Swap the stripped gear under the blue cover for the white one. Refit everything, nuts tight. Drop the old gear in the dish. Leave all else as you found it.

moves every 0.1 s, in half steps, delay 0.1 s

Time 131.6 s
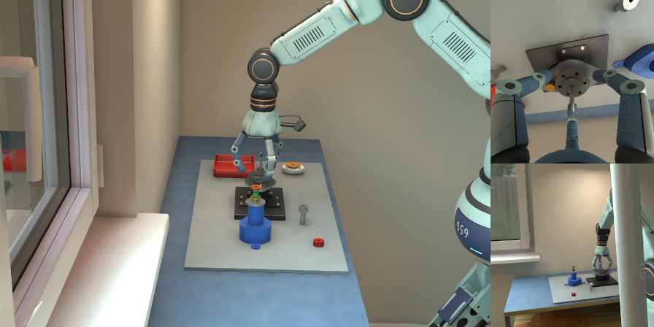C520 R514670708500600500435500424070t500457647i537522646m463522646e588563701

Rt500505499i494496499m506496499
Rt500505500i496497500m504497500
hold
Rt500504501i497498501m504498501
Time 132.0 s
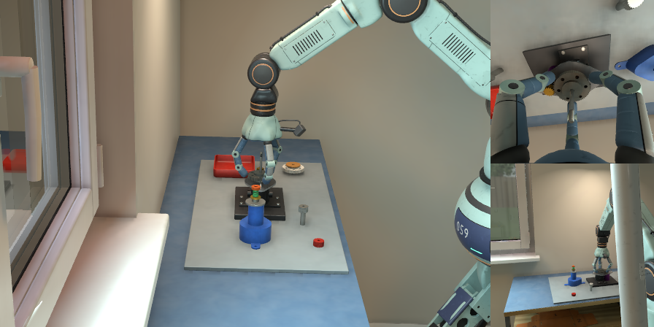C520 R514671708500600500435500424059t500463646i532518646m468518646e587563701

Rt500501500i496498500m504498500
Rt500501500i498499500m501499500
Rt500505498i494497498m505497498
Rt500509498i490495497m509495497
Rt500510497i489494496m511494496
Rt500509498i490493497
hold
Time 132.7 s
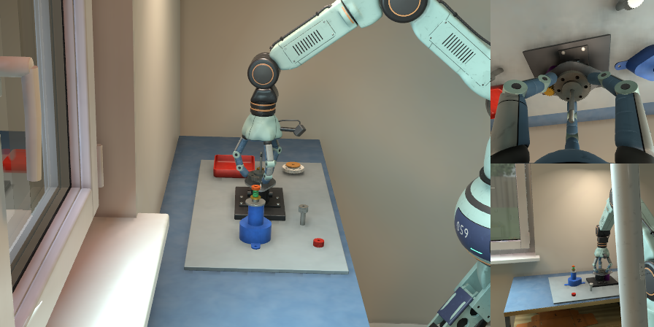C520 R514671708500600500435500424054t500465646i530518646m470517646e588563701

hold
R500478500
R500456500
R500442500
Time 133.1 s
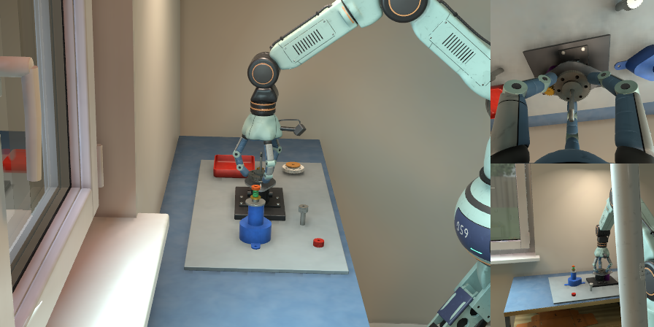C520 R514670708500600500435500424054t500465646i530517646m470517646e588562701

R500442500
R500440500
R502446503
R509458511
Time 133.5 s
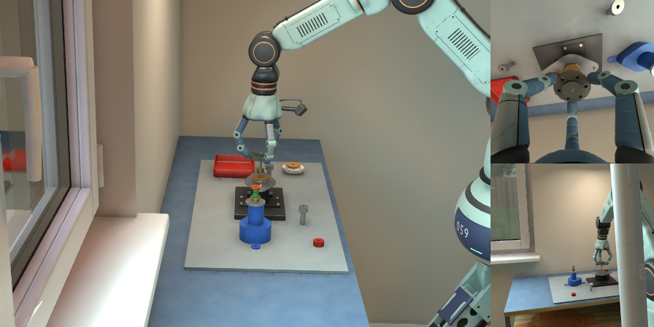C520 R514657708500600500435500424054t500465646i530517646m471517646e592558701

R521478524
R538508547
R555538565
R562556572
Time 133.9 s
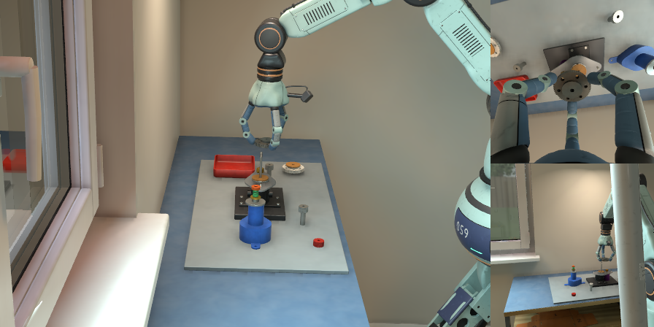C520 R519653714499600500435500424054t500465646i530517646m471517646e597554703

R563564573
R565568577
R565570577
R560576568
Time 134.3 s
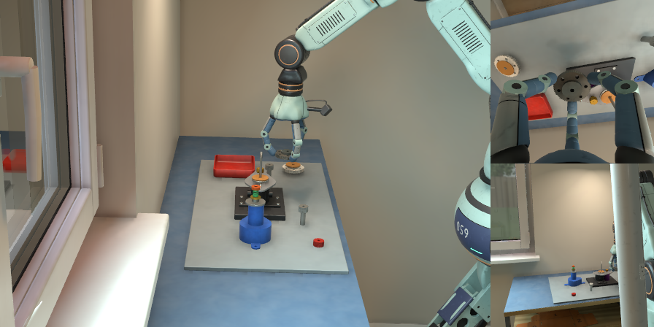C520 R534668732499600500435499424054t500465646i530517646m471517646e599552711

R551582560m509494498
R534576540
R519566521
R507546507
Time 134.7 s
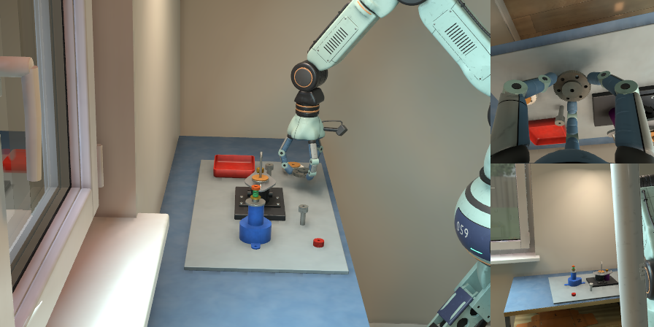C520 R543683742500600500435499424054t500465646i530517646m470517646e596556716

R501526502t500507498i492495498m507496498
R500508500500498500500t500502499i497498499m502498499
Rt500499500i501501500m499501500
Rt500497500i503502500m497502500
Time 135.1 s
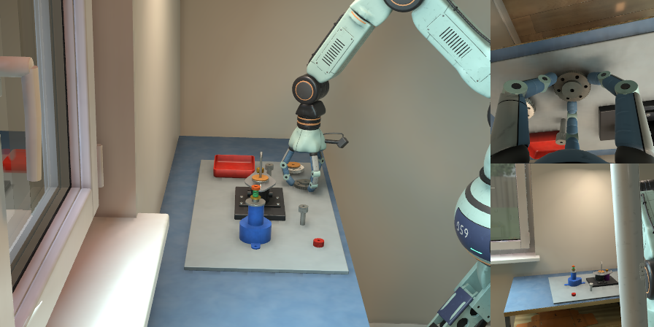C520 R544689743500600500436500423055t500464646i531517646m470517646e593560718

Rt500495500i504502500m496503500
Rt500494500i506503500m494503500
Rt500496500i504502500
Rm497502500
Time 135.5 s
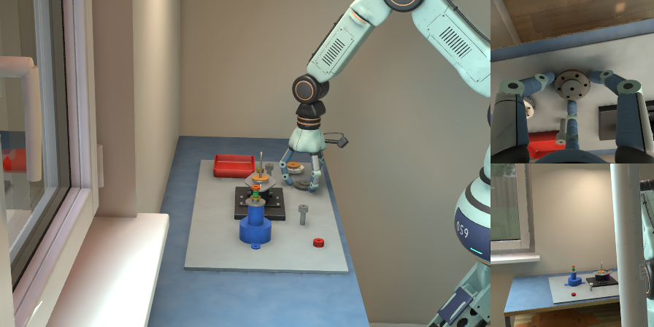C520 R544689743500600500436500423066t500458646i536520646m465520646e593559718

R500490500m499501500
R498478501t500498500i501501500m499501500
R497466514m499501500
R492458532i501501500
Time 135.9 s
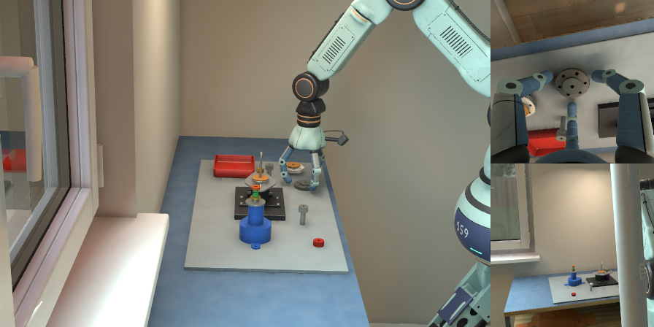C520 R544687743500600500436500423069t500457646i537521646m463521646e594558717

R485460558
R480468578
R478478586
R479484584
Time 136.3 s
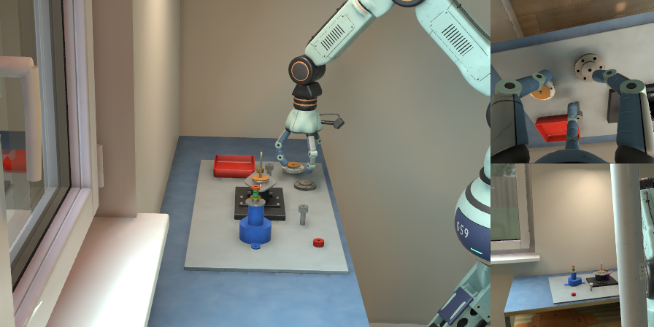C520 R541678757500600499436499423071t500456646i538522646m462522646e596559724

R484490566502502499500
R490494543
R495498522
R497498507
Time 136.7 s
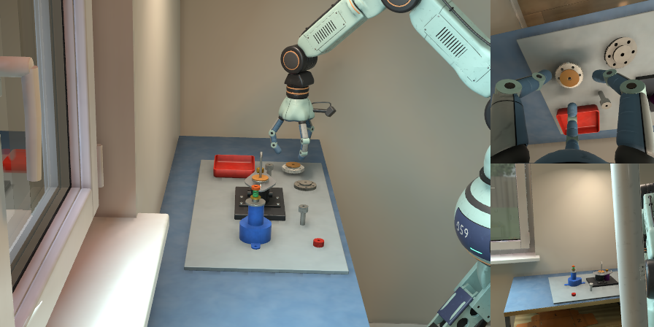C520 R538676769500600500435500424071t500456646i538522646m462522646e594562729

hold
hold
R500520500
R498538501
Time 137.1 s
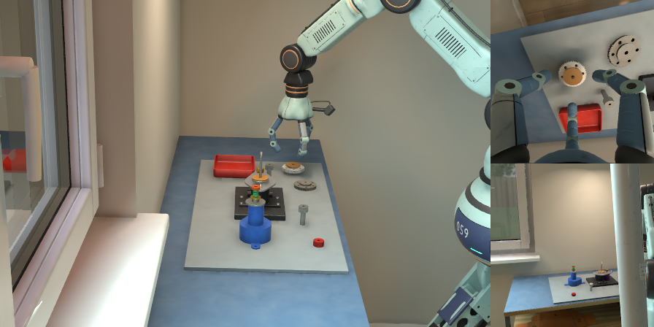C520 R537676770500600500435500424071t500456646i538522646m462522646e594563730

R498548501
R500546500
R502536499
R500524500t500506500i495497500m505497500
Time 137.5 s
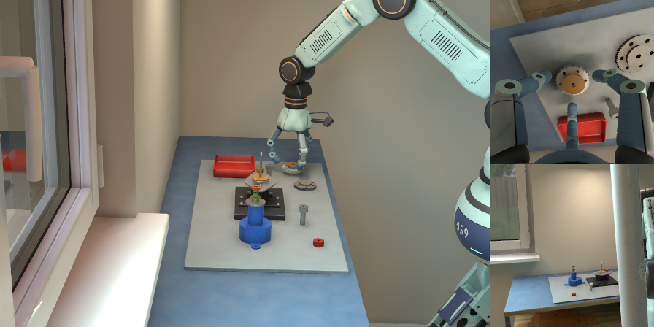C520 R537685770500600500435500424071t500456646i538522646m462522646e591567731

R500512500t500512500i490494500m510494500
R500504500500498500500t500501500i498499500m502499500
Rt500504499i494496499m506496499
Rt500507498i490494497m510494497
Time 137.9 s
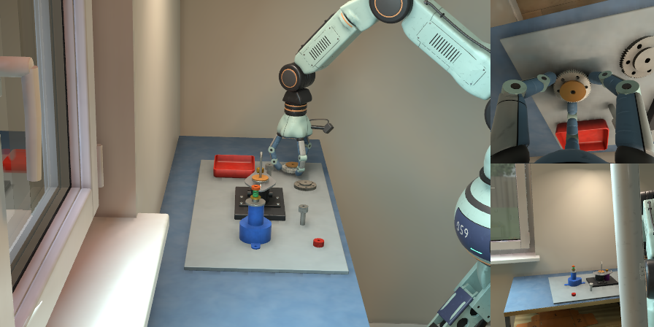C520 R537689770500600500436500423059t500462646i532519646m468519646e590568732

Rt500511498i488493497m512493497
hold
hold
R500492500
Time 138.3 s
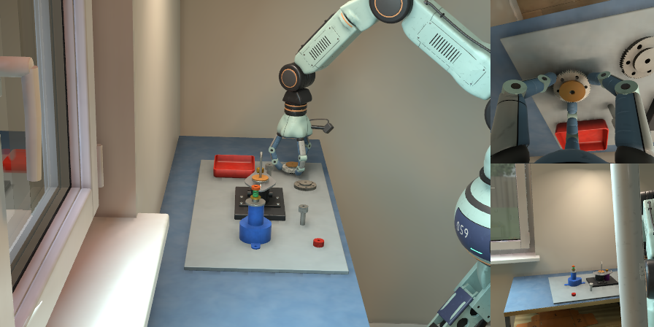C520 R537689770500600500436500423054t500465646i530517646m470517646e590568732

R499478498
R495450484
R487426466
R476422439
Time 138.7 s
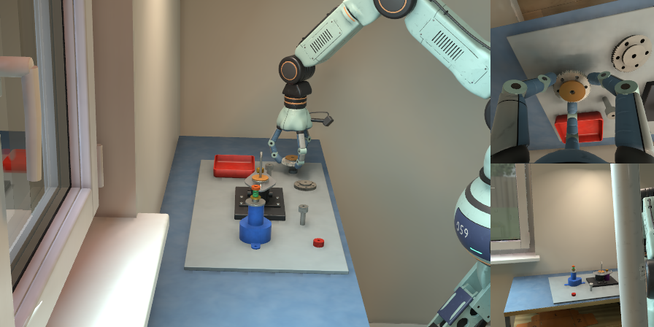C520 R536679766500600500436500423054t500465646i530517646m470517646e593563728

R468434416
R464446402
R462452398
R462456398
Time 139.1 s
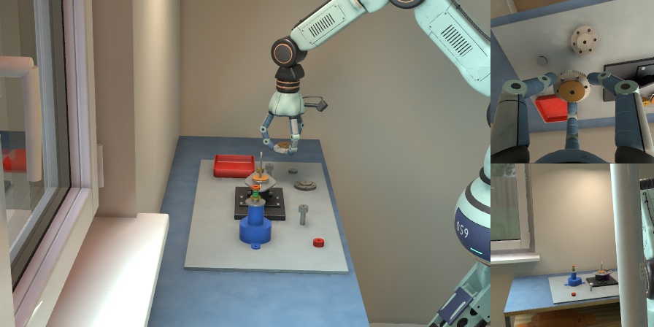C520 R528666746500600501436501423054t500465646i530517646m470517646e595557716

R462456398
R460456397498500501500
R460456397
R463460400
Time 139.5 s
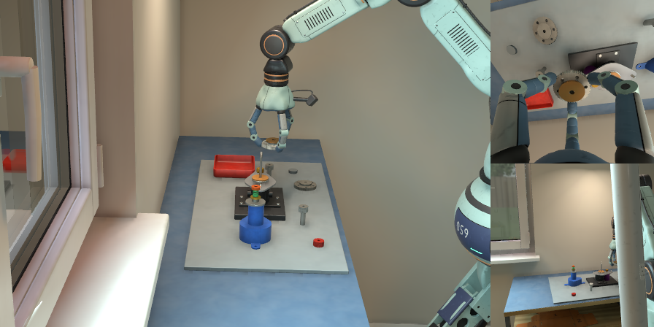C520 R521658727500600500436500423054t500465646i530517646m470517646e596555709

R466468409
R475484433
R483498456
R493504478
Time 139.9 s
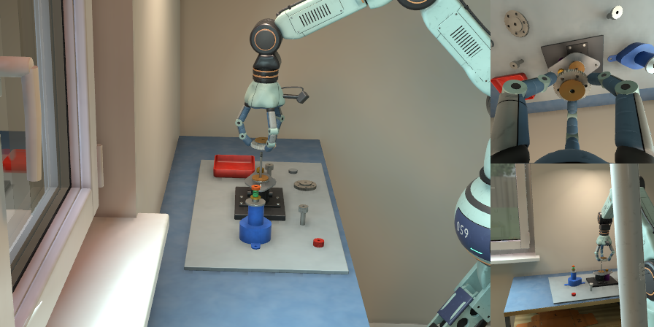C520 R514652709500600500436500423045t500468645i526516645m475515645e594556701

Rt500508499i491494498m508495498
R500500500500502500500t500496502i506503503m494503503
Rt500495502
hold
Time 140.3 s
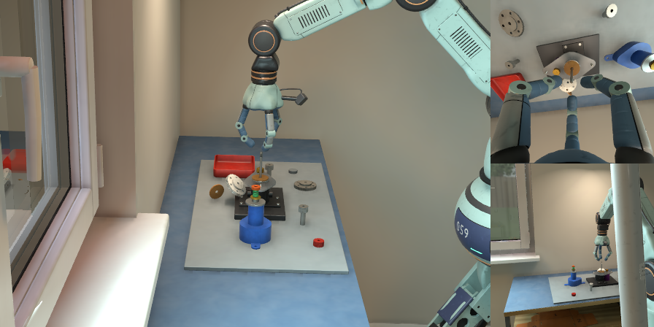C520 R514652708500600500435500424038t500471646i523513645m477513645e594556701

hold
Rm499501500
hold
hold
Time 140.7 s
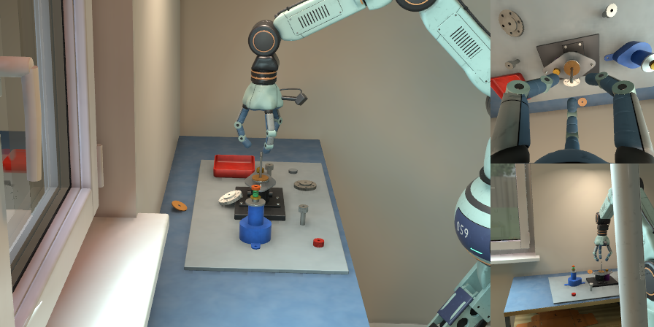C520 R514652708500600500435500424047t500468646i528516647m473516647e594557701

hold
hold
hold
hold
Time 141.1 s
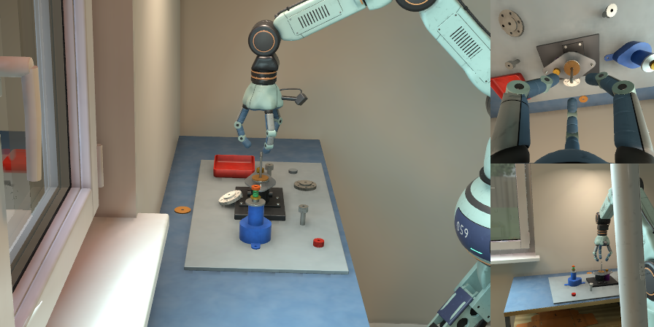C520 R514652708500600500435500424048t500468646i528516647m473516647e594557701

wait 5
R485500503500528500500t500493500i506503500m494503500
R466500506501560497500
R451502509501584497500m495503500
R444504510501596497500
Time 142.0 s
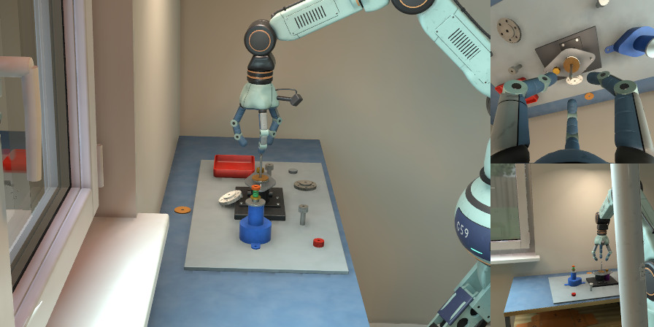C520 R511652709501600500421501439057t500463646i532518647m469518647e591559701

R446508512503604498500
R452514510503606498500
R459528508503606498500
R471542507505604497500
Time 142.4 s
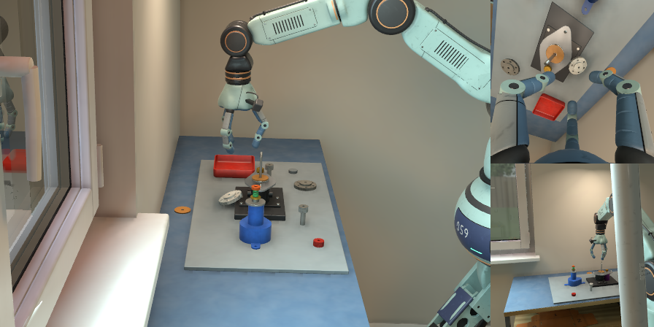C520 R499654711504600500401504510061t500461646i534519647m467519647e581571703

R483558504506600498500
R493564500506590498500
R499554498504570499500
R500536500503546501500
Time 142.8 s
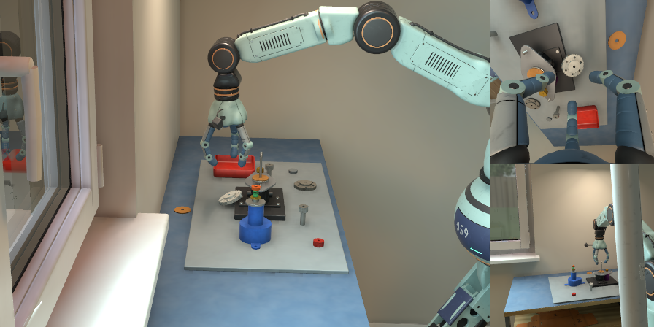C520 R495667712507600500438504578061t500461646i534519647m467519647e574583704

R501518502500524500500
R500506500500508500500
R500500500
hold
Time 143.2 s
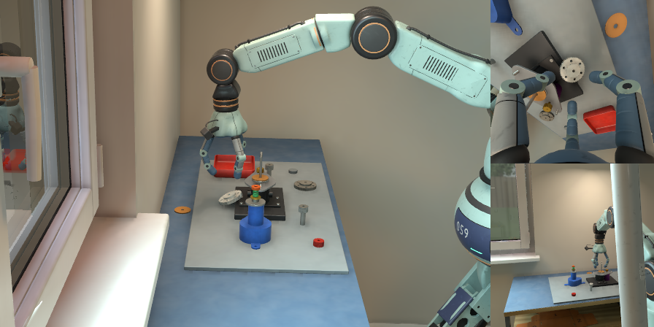C520 R495670712507600500451504587061t500461646i534519647m467519647e574584704

hold
hold
R502526499501500497500
R504552499500498493500
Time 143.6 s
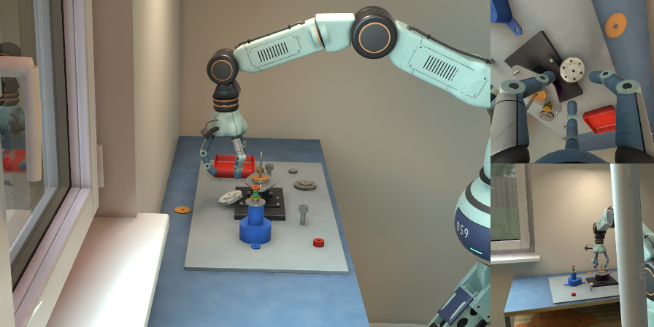C520 R495672712508600500451504587061t500461646i534519647m467519647e573585704

R506558498500498493500
R507550500501500494500
R507536500
R504524499
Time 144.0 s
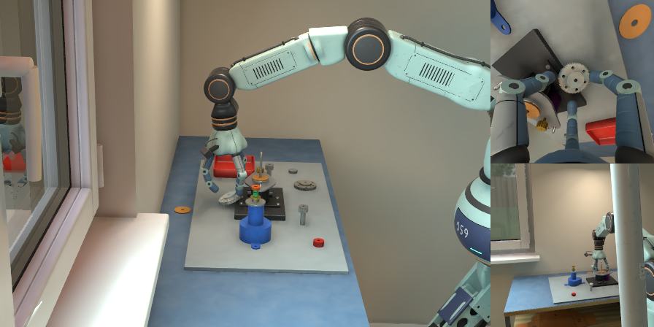C520 R497683712512599500451506587061t500461646i534519647m467519647e571591705

R496516501
R488510501
R487508499498500501500
R490506499498500504500
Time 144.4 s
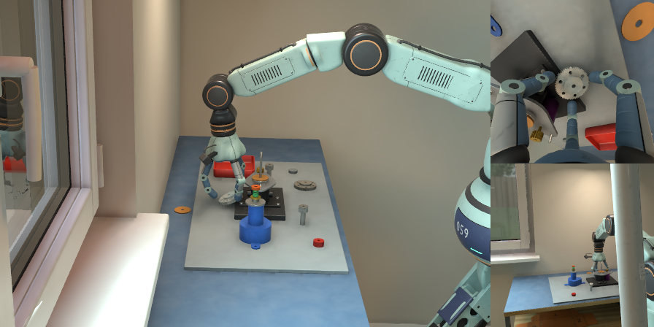C520 R495685712512599500451506587061t500461646i534519647m467519647e569595705

R491506501501500504500
R490504499502500506500
R490502499500500507500
R490502499499500510500
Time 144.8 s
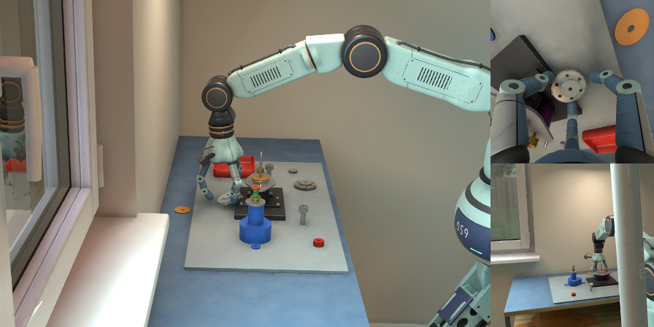C520 R493686712508600500451504587061t500461646i534519647m466519647e570594705

R491506501499500510500
R490508499501500509500
R488508501500500507500
R488508501499500506500
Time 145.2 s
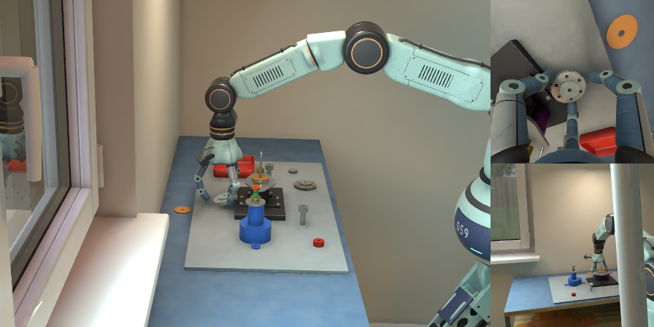C520 R491688712501600500451501587062t500461646i534519647m466519647e570593705

R488508501
R486504500
R490492499
R500478500m501499500
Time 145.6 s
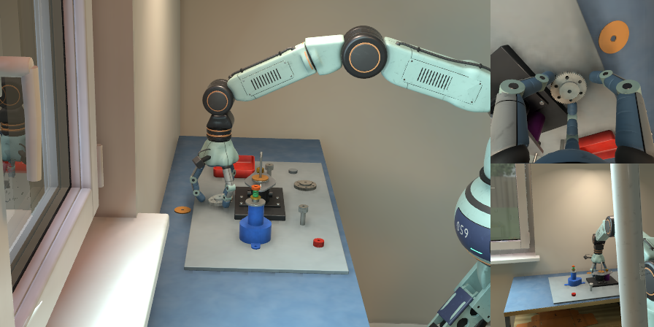C520 R488688712500600500451500587062t500461646i534519647m466520647e569595705

R504464499t500501501
R506458501t500501500
R503460501
R500468500
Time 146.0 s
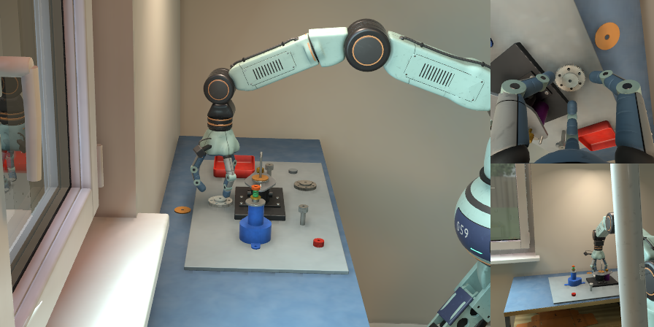C520 R489680712500600500451500587060t500462647i534519647m467519647e571590705

R500482500
hold
hold
hold
R488502496502484506500t500512500i489494500m511494500
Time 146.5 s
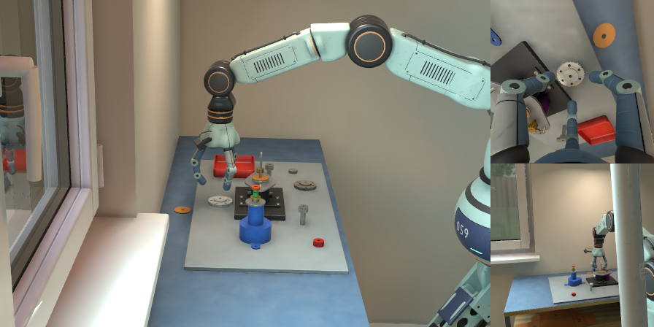C520 R489677712500600500451500587060t500462647i534519647m467519647e572589705

R475502490502466513500
R462504487503450519500t500512500i489494500m511494500
R457506485504442521500t500512500i488494500m511493500
R456508484507440522500t500502500i496498499m503498499
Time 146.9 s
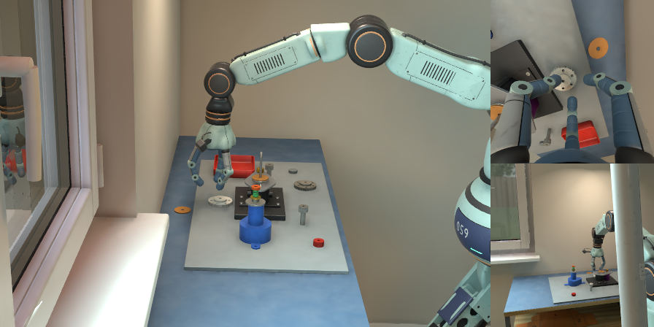C520 R483678710490599500429492570035t500475647i523513647m478513647e571589703

R457510483510440522500t500506498i492495497m508495497
R458512484512444521500t500501499i498499499m502499499
R462514487513448520500t500505498i494497498m506497498
R463514488515452519500t500507498i492496497m508496497
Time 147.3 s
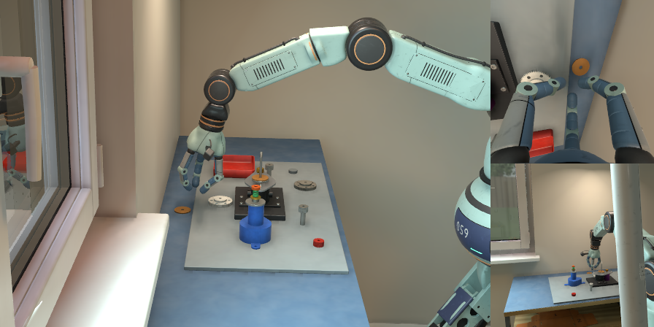C520 R473680706474597500409476533021t500481645i516509646m484509645e571591702

R468514488514458517500t500502501i499499501m501499501
R475512490512468514500t500500502
R482510495508478509500t500499501i500500501m499500501
R491504497503488505500t500499501i502501501m498501501
